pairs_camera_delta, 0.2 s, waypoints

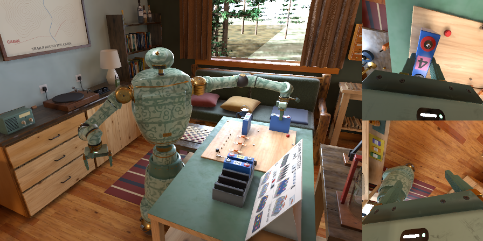R -441 244 1306, -1 87 49, -97 12 -23, 110. L 694 -21 1675, 2 91 41, -47 37 -80, 36. Base. Camera 802, -2 -91 -41

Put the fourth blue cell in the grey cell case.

R: position x=+0 y=+0 z=+0 | L: position x=+0 y=+0 z=+0 rotation rx=-0.4 ry=+0.1 rz=-0.3 grip=-10 | base forward=+0 left=+0 turn_left=+0.0
